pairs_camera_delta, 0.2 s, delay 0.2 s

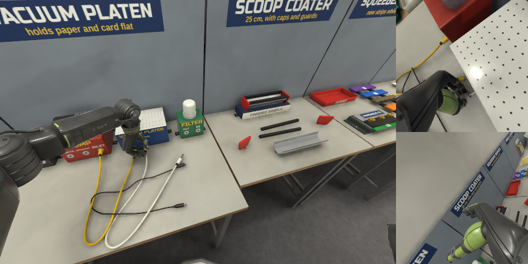R 146 -309 280, -66 -36 66, 74 -44 50, 96, tips 15 -12 123, 21 106 124, 4 106 125, -13 107 122, -28 104 102. L -237 70 701, 45 48 75, 82 -56 -14, 8, tips 11 -37 123, 22 -60 126, 3 -61 127, -12 -52 122, -28 -55 109. Base. Camera 1402, 0 -72 -69

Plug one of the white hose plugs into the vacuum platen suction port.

R: position x=+0 y=+0 z=+1 | L: position x=+0 y=-2 z=+1 rotation rx=+0.1 ry=-0.1 rz=-0.1 grip=-8 thumb thumb_x=+7 thumb_y=-27 thumb_z=-12 index index_x=-2 index_y=+18 index_z=-7 middle middle_x=+1 middle_y=+11 middle_z=-5 ring ring_x=+0 ring_y=+0 ring_z=+0 little little_x=+0 little_y=+0 little_z=+0 | base forward=+0 left=+0 turn_left=+0.0
